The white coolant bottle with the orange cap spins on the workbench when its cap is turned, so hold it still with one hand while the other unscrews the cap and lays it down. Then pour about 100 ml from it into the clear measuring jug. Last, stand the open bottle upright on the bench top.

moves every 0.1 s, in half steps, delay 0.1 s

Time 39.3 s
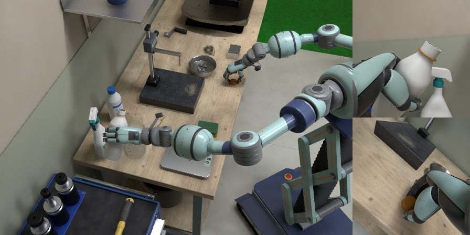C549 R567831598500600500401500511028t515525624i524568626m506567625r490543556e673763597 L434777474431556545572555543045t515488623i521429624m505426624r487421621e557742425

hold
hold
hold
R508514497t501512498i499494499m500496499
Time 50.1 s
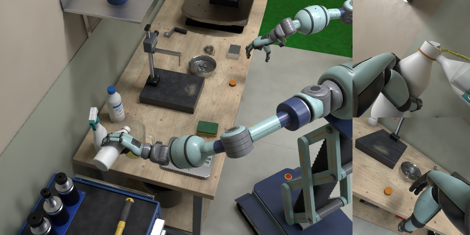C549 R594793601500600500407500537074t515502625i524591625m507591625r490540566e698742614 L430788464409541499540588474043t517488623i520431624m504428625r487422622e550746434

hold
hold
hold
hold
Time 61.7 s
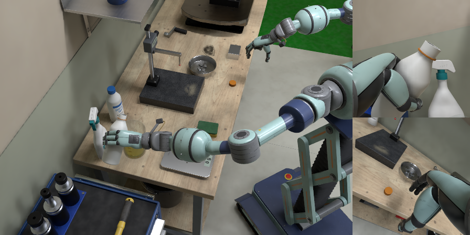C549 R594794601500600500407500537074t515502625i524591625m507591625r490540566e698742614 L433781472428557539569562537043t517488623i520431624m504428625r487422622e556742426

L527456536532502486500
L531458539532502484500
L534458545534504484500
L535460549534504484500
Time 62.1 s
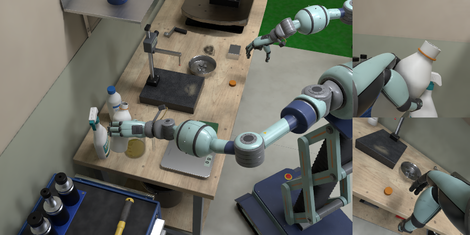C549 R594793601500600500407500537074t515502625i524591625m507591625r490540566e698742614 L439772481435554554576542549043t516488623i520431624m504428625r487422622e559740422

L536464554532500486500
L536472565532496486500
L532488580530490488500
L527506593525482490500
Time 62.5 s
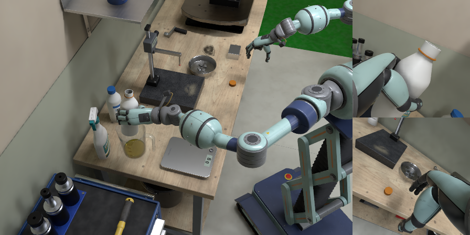C549 R594793601500600500407500537074t515502625i524591625m507591625r490540566e698742614 L446765492441547566580523556043t516488623i520431624m504428625r487422622e560739421

L518524598517474495500
L509540598512470498500
L502550593506468499500
L499556586500466500500
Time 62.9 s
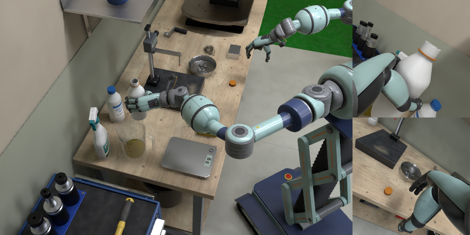C549 R594793601500600500407499537074t515502625i524591625m507591625r490540566e698742614 L451769515432540562569506572043t516488623i520431624m504428625r487422622e550743435

L499558575500470500500
L501556565500474502500
L501554553498478502500e477550622
R503498495 L501556540500482500500e489564608
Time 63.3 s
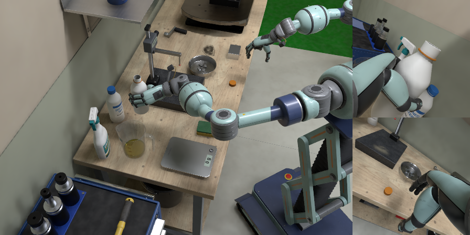C549 R594794601500600500407499537074t515502625i524591625m507591625r490540566e698742614 L450782531420539545551505586043t516488623i520431624m504428625r487422622e541750459

L501556526500486500500e500572589
L502554514500492500500e506564568
L503550506e509554551
L504546499e510554545
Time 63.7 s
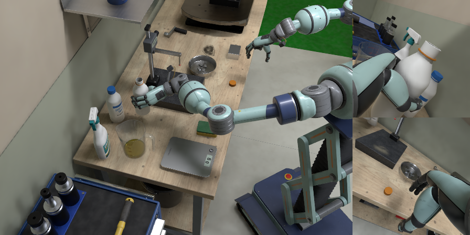C549 R594793601500600500407499537074t515502625i524591625m507591625r490540566e698742614 L450795539416539536542506591043t516488623i520431624m504428625r487422622e541762472

L506544497e512556543
L503544495e513552540
L504542497e514548542
L503534495500498500500e514542542
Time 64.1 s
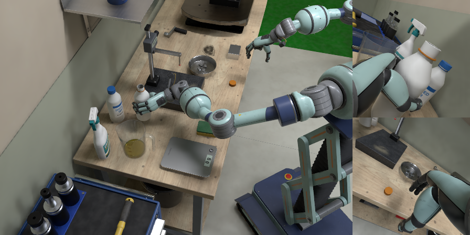C549 R594794601500600500407499537074t515502625i524591625m507591625r490540566e698742614 L450806539416539536542506591043t516488623i520431624m504428625r487422622e543771474

L505524495e511532539
L506514497e510524535
L503502495
hold
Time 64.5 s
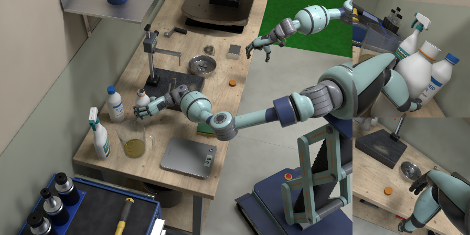C549 R594794601500600500407499537074t515502625i524591625m507591625r490540566e698742614 L450812539415539536541506591043t516487623i520430624m504428625r487422622e545776476

hold
hold
L504502497t502468494i500520495m500511497r500505499
Lt500489499i500507499m500504499r500502500
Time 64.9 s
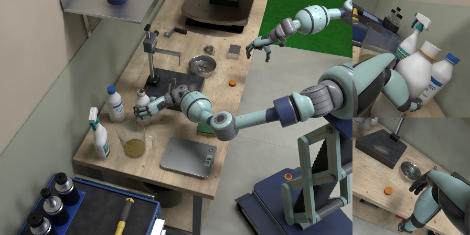C549 R594793601500600500407499537074t515502625i524591625m507591625r490540566e698742614 L450812539415539536541506591043t517487623i520430624m504428625r487422622e545776476

Lt499500500i499500500m500499500r500499500
Lt499500500i499500500
Li500501500r500499500
Lt499500500i500501500m500500499r500499500
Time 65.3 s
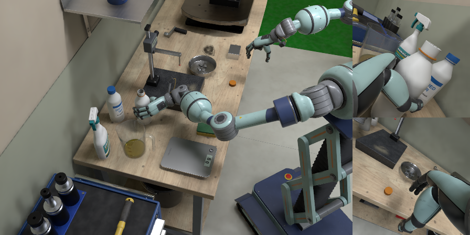C549 R594793601500600500407499537074t515502625i524591625m507591625r490540566e698742614 L450812539415539536541506591048t517490623i520427624m504426625r487421622e545776476

Lt500502500i500499500m500498500r500497500
Lt499505500i500492500m500491500r500494500
Lt498508501i501485501m500485500r500491500
Lt498510501i501480500m500486500r500490500
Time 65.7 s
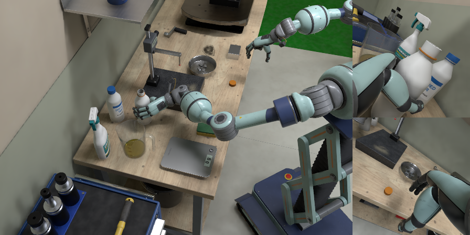C549 R594793601500600500407499537074t515502625i524591625m507591625r490540566e698742614 L450812539415539536541506591054t517493623i520424625m504423625r487417622e545776476

Lt499509501i501485500m500489500r500490500
Lt500508500i500491500m500491500r500490500
Lt500508499i500493500m500490500r500490500
hold
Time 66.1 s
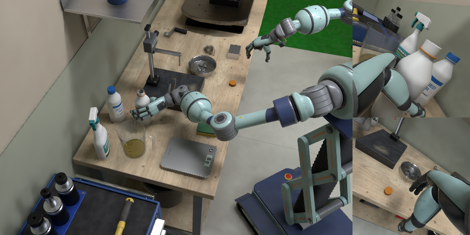C549 R594793601500600500407499537074t515502625i524591625m507591625r490540566e698742614 L450812539415539536541506591085t515505624i521403625m504406625r487404622e545776476

Lt500502500r500498500
Lt500499501
L503498495i500499500m500499500r501500500
L513494492t500502499i500496499m500495500r501496500
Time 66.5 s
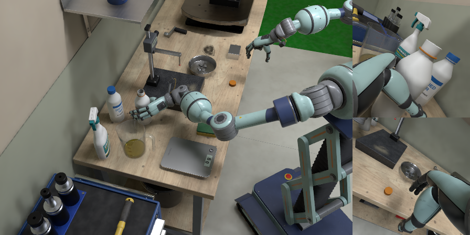C549 R594793601500600500407499537074t515502625i524591625m507591625r490540566e698742614 L450812539415539536541506591096t515510624i521399625m504399625r487398622e545776476

L524490486t500504499i500496499r500495500
L539482479502500500500e504508487
L552474474e506506475
L559462469e503496469
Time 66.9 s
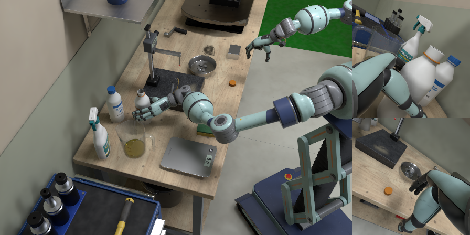C549 R594794601500600500407500537074t515502625i524591625m507591625r490540566e698742614 L453811537415539536541506591096t515512623i521395624m504395625r488394622e545775471

L557448465e500486467
L546432463e503488469
L532422466e504492475
L519434472e504504489
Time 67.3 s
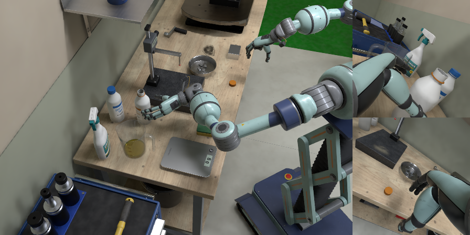C549 R594793601500600500407500537074t515502625i524591625m507591625r490540566e698742614 L466799531415539536541506591096t515513623i521394624m504394625r487393622e545770458

L513456479e505518503
L506478487
hold
hold
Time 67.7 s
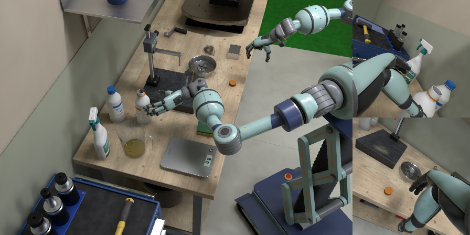C549 R594793601500600500407499537074t515502625i524591625m507591625r490540566e698742614 L469789527415539536541506591096t515513623i521394624m504394625r487393622e545767453

hold
hold
hold
L503500491
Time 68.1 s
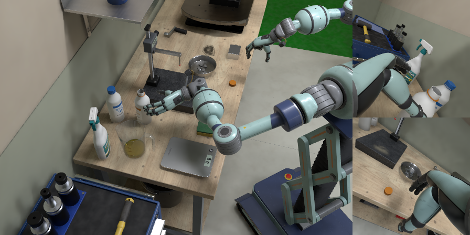C549 R594794601500600500407500537074t515502625i524591625m507591625r490540566e698742614 L469789527415539536541506591096t515513623i521394624m504394625r487393622e545767453

hold
L501498492
hold
hold
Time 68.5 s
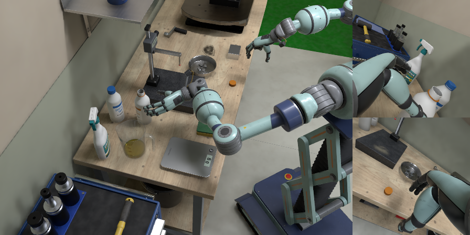C549 R594794601500600500407499537074t515502625i524591625m507591625r490540566e698742614 L469789527415539536541506591096t515513623i521394624m504394625r487393622e545767453

hold
hold
hold
hold
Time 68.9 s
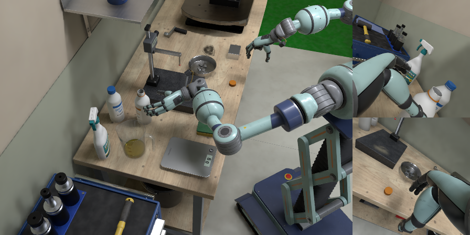C549 R594793601500600500407499537074t515502625i524591625m507591625r490540566e698742614 L469789527415539536541506591096t515513623i521394624m504394625r487393622e545767453

hold
hold
hold
hold
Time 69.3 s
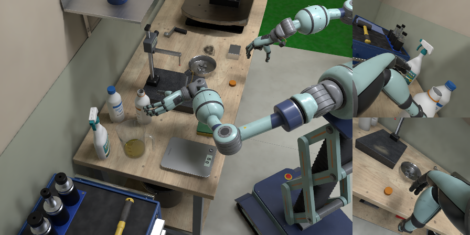C549 R594793601500600500407499537074t515502625i524591625m507591625r490540566e698742614 L469789527415539536541506591096t515513623i521394624m504394625r487393622e545767453

hold
hold
hold
hold
